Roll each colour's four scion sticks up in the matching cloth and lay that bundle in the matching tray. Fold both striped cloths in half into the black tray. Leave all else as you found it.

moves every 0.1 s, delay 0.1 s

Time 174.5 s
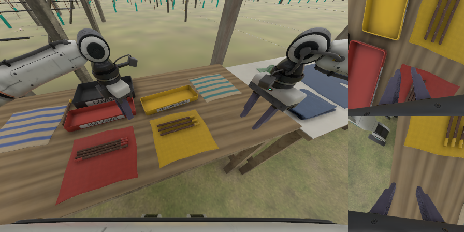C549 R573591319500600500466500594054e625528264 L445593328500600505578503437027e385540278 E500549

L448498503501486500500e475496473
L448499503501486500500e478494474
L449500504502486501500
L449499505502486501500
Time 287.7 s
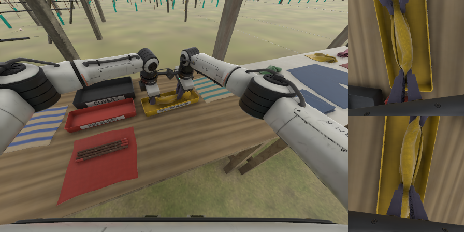C549 R505611382485595526464470588015e552542299 L468608366488596527538529412006e421535298 E500549

R501487497499499500500 L501490497
R501485496 L501487496500501500500
R501483494498500499500 L501485495499501499500
R502484492 L502486493498501499500
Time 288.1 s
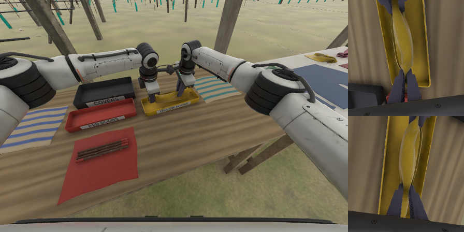C549 R505604381485596525463471588015e554539300 L469602365489596527537529412006e419533297 E500549

R502487490498501499500 L502488490
R504492487497501499500 L503492488498500499500
R504497484497501499500 L504497485496501499500
R505500480496501498500 L504500481495501499500
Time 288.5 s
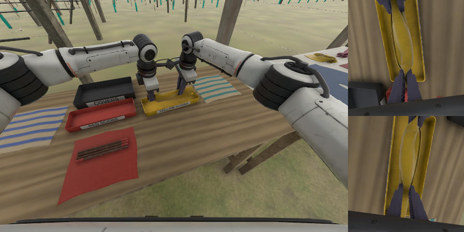C549 R507599375488597521464476590015e560537300 L470598359491597522537524410006e418531297 E500549

R506501475495501498500 L506501476496501499500
R507500470495501499500 L507502473496501498500e491498497
R508501468495501499500 L507503471495502498500e491499497
R508502470495501498500 L506502472495502498500e491501497
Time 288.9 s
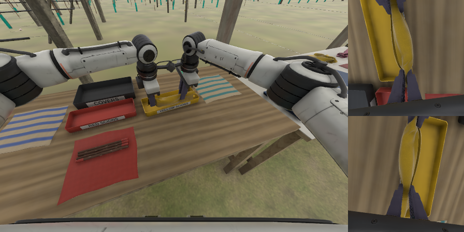C549 R509599364490598516464481592015e570537299 L472598349493598517536518409006e414531296 E500549

R506502471494501498500 L505503473495501498500e493503498
R505504474494501498500 L504505475495501498500e494502498
R505506476495501498500 L505507477495501498500
R504510477495500498500 L504510479495501499500
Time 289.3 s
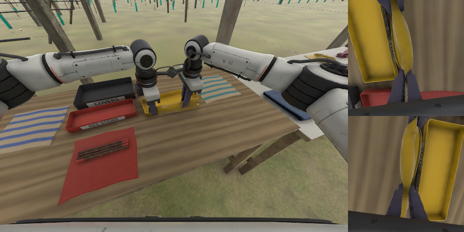C549 R512601352493599509465489593015e575537298 L475600337496599510535511407006e411532294 E500549

R503511478495500499500 L503512479495501499500
R503513480495501499500 L503515481495501498500
R503513483496501498500 L503515484495500498500
R502513488496500498500 L502513488496500499500
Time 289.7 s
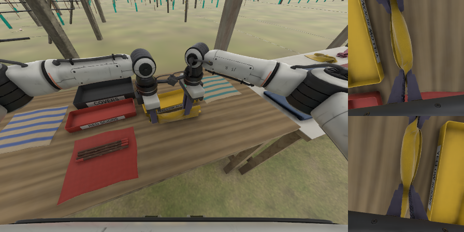C549 R514606343495600502466497594015e578540298 L476606329499600503534503406006e409536294 E500549

R501512492497500499500 L501512491497501499500
R500510494 L500511494
R500509496 L500511496
R501509497 L500510497
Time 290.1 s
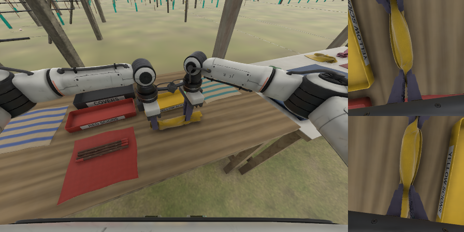C549 R514611339497600499466500594015e578542297 L477611325500600500534500406006e409539294 E500549

R500509498 L500509499
R500506499 L500505499
L500502499
hold
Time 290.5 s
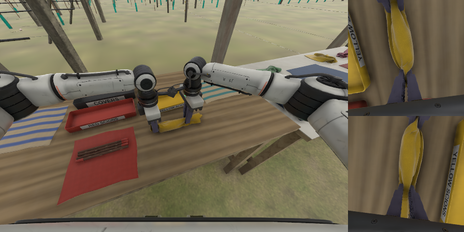C549 R514614338497600499466500594015e579543297 L477614324500600500534500406006e408540294 E500549

hold
R500501500500500500507
hold
R500501500500500500511
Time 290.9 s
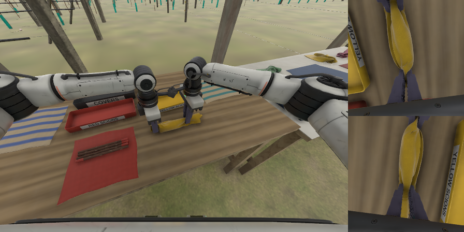C549 R514614338497600499466500594015e579543297 L477614324500600500534500406006e408540294 E500549

hold
hold
hold
hold
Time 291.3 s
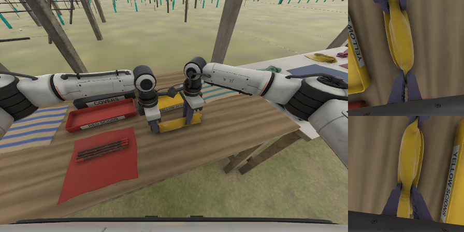C549 R514614338497600499466500594026e579543297 L477614324500600500534500406006e408540293 E500549

hold
hold
hold
hold
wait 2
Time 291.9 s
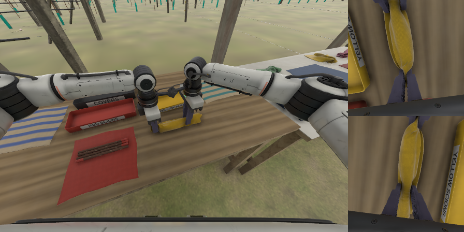C549 R514614338497600499466500594026e579543297 L477614324500600500534500406006e408540294 E500549

hold
hold
hold
hold
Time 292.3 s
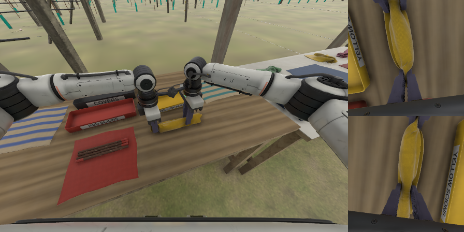C549 R514614338497600499466500594026e579543297 L477614324500600500534500406006e408540294 E500549

hold
hold
hold
hold
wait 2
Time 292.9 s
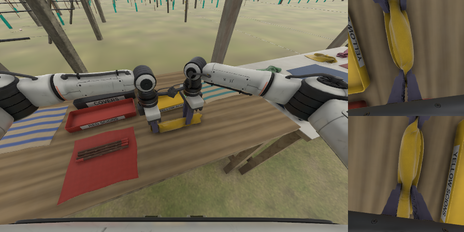C549 R514614338497600499466500594026e579543297 L477614324500600500534500406006e408540294 E500549

hold
hold
hold
hold
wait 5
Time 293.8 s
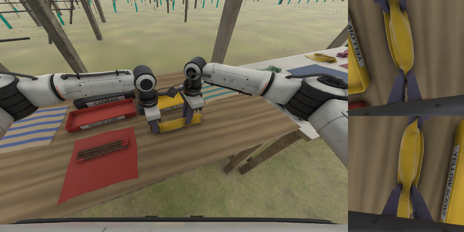C549 R514614338497600499466500594026e579543297 L477614324500600500534500406006e408540293 E500549

hold
hold
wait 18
R500501500500500500513
R500500500
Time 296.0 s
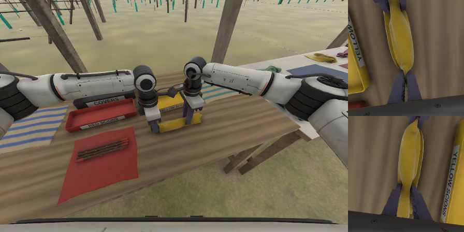C549 R514614338497600499466500594026e579543297 L477614324500600500534500406006e408540293 E500549

hold
hold
R499500501500500500513
hold
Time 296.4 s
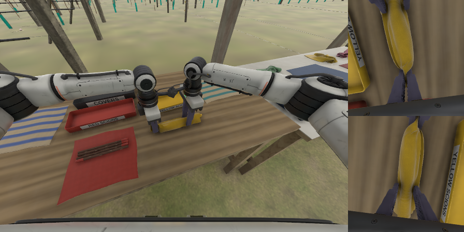C549 R514614338497600499466500594049e579543297 L477614324500600500534500406006e408540293 E500549

R500499500500500500504 L500500500500500500503
R500498500
R500498500 L500500500500500500514
R500498500
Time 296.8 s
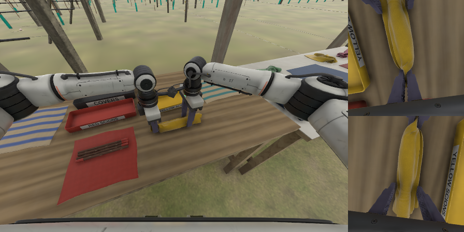C549 R514613338497600499466500594056e579543297 L477614324500600500534500406019e408540293 E500549

L500500500500500500511
R500498500
R500498500500500500503 L500500500500500500512
R500497500
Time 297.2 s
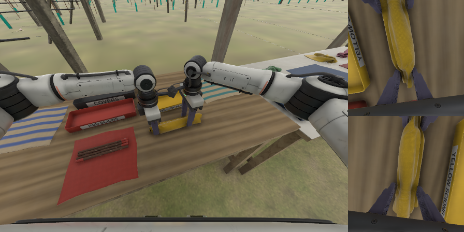C549 R514612338497600499466500594056e579543297 L477614324500600500534500406041e408540293 E500549

R500497499 L500499500500500500507
R500496500 L500498500
R501494500 L500496500
R501489501 L500491501
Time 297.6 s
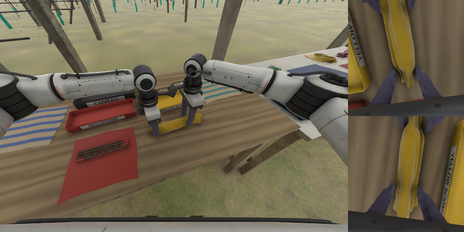C549 R514610338497600499466500594059e579542297 L477613324500600500534500406050e408540293 E500549

R502485502500500499500 L500485501
R503484502 L500482501
R504486503500500499490 L500482502500500500493
R506489506500500499500 L501485504
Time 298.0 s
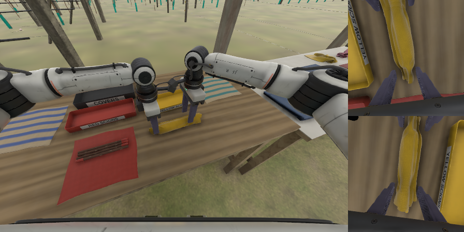C549 R515604339498600499466500594059e579538298 L477606325500600500534500406050e408536294 E500549

R507492510500500499476 L503489508500500500484e504490501
R509495516501500499500 L505492513e510493504
R510497520501500499500 L506494516e511496504
R507499514 L504497511e508499503
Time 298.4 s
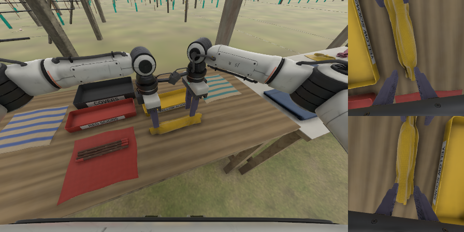C549 R519601345499600500466500594035e577537298 L478602329500600500534500406034e412534295 E500549

R502500504500500499500
hold
R500500500
hold
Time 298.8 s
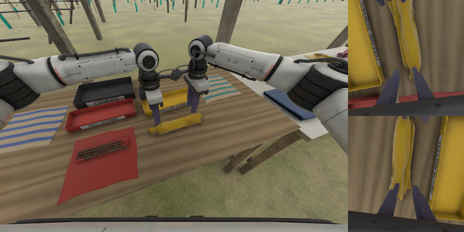C549 R520601347500600500466500594035e577536298 L479602331500600500534500406034e413534295 E500549

hold
hold
R504506497 L509505497
R507512494 L518510495
R506514494 L516512496
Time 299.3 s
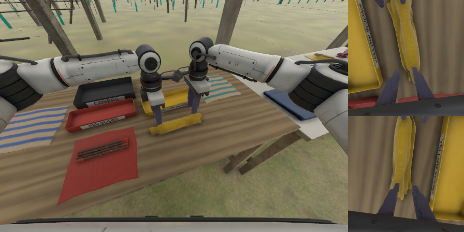C549 R521604346500600500466500594035e579538298 L483604330500600500534500406034e416535296 E500549

R503513497 L509512498
R502512499 L503512499
R501512499 L502512500
R501509499 L501509500
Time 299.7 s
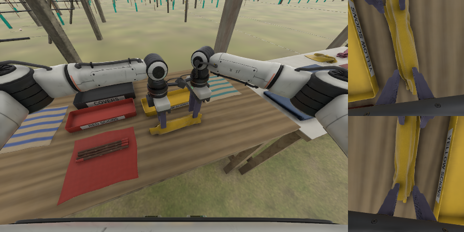C549 R522609345500600500466500594035e580540297 L485609329500600500534500406034e418538297 E500549

R500505500 L500505500
L500502500500500500497
hold
R500500500 L500500500500500500509
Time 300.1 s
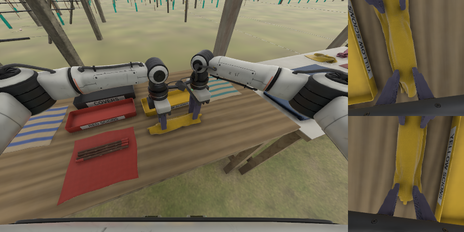C549 R522611345500600500466500594035e580541297 L485611329500600500534500406034e418538297 E500549

R500500500500500500492 L500499500500500500490
hold
hold
hold
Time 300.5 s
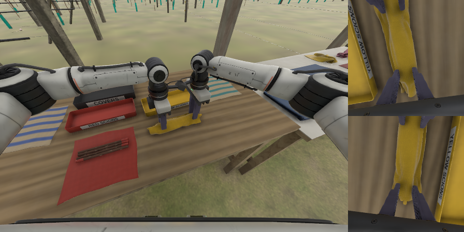C549 R522611345500600500466500594027e580541297 L485610329500600500534500406024e418538297 E500549

hold
hold
R500500500500500500493 L500500500500500500494
hold
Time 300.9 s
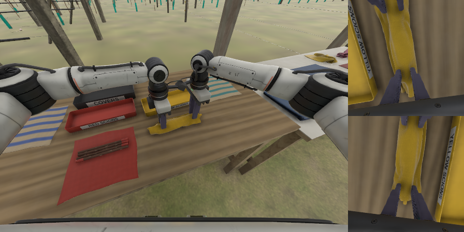C549 R522611345500600500466500594020e580541297 L485610329500600500534500406018e418538297 E500549

hold
hold
hold
hold
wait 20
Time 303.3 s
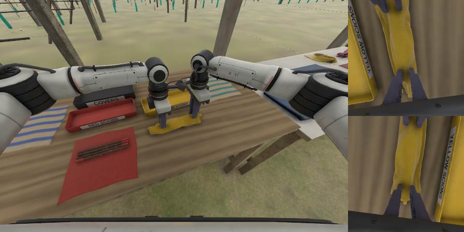C549 R522611345500600500466500594020e580541297 L485610329500600500534500406018e418538297 E500549

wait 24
R500500500500500500490 L500500500500500500493
R500500500500500500490
R500500500500500500490
L500500500500500500504
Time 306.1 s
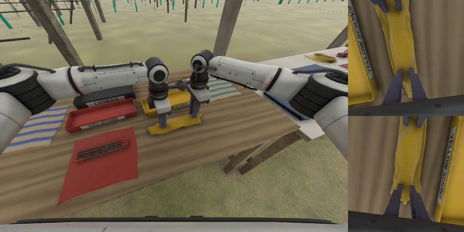C549 R522611345500600500466500594020e580541297 L485610329500600500534500406018e418538297 E500549

hold
R500500500500500500503
R500500500500500500497 L500500500500500500496
hold
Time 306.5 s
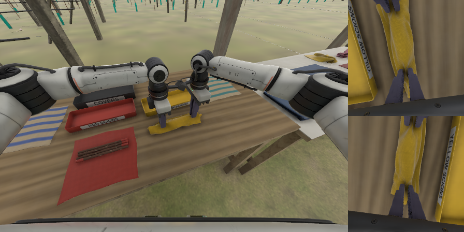C549 R522611345500600500466500594013e580541297 L485610329500600500534500406012e418538297 E500549

L500500500500500500495
hold
R500500500500500500495 L500500500500500500495
hold
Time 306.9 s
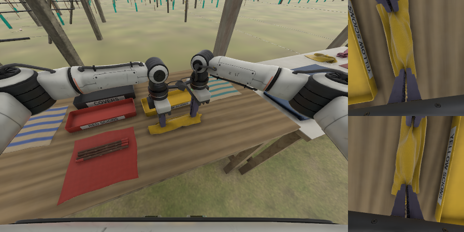C549 R522611345500600500466500594002e580541297 L485610329500600500534500406002e418538297 E500549

hold
hold
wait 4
R500494499501500501500 L500494499501500500500
R501487497502500501500 L501488498502500500500
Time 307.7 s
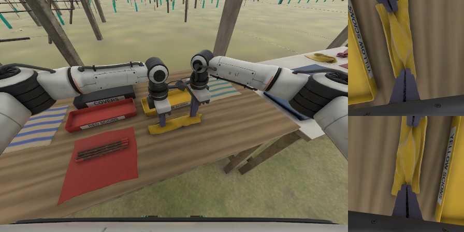C549 R522610344500600500466499594002e581541297 L485609329500600501534501406002e418538297 E500549

R502486495503500501500 L502486496503500501500
R503489493503500501500 L502489493503500502500
R503493491503500501500 L503492491503500501500
R504495489503500501500 L504495489503500501500e500493500
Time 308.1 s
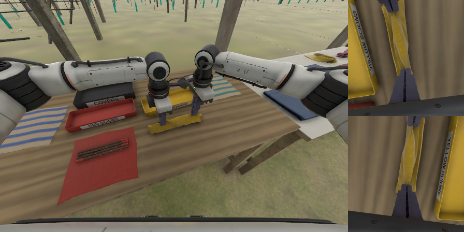C549 R523605341498600505466494594002e587538295 L486604326498600505534506406002e417535297 E500549

R506497484504500502500 L505497485504500502500e501491500
R508498480504500502500 L507499481504500502500
R508500480504500502500 L507500480504500502500
R507501481504500501500 L506501481504500502500
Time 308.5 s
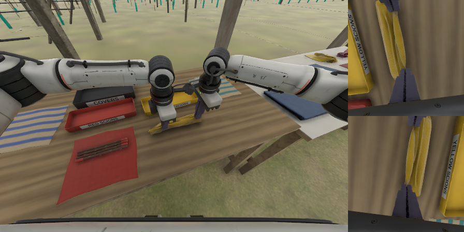C549 R527603333495599513467486593002e596538291 L489603318495599513533514407002e418532297 E500549

R507507481504500501500 L506506482504500501500
R506511482504500502500 L506510484504500501500
R505512484503500502500 L506512485504500501500
R506512485503500501500 L505512486504500501500
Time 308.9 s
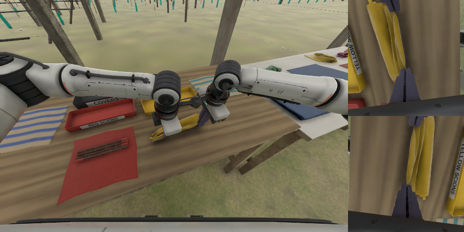C549 R529607326493598519467480592002e604541286 L492607311494598518533520408002e421533298 E500549

R505512486503500501500 L504511487503500501500
R504511487503500501500 L504511488502500501500
R504510489502500501500 L504510489502500501500
R504509490502500501500 L504509490503500501500
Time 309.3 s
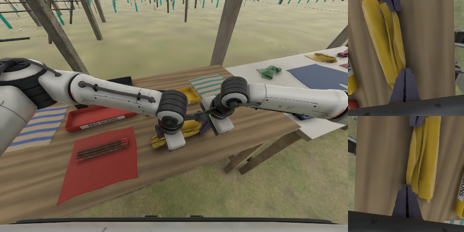C549 R532613320491597523467475591002e609543282 L494612305492597523533525409002e425535298 E500549

R502505494 L502506494
hold
hold
hold
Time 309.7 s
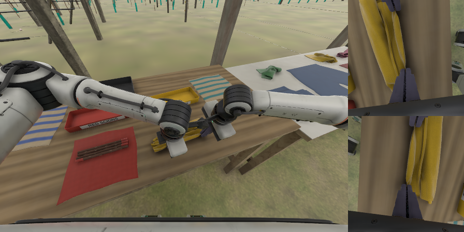C549 R532613319491597524467474591002e610544281 L494613304492597524533526409002e426536299 E500549

hold
R500500500500500500510 L500500500500500500510
R501500499500500499506 L500500499499500500506
R501500498499500499510 L501500498498500500510
R501500498498500499500 L501500497498500499500
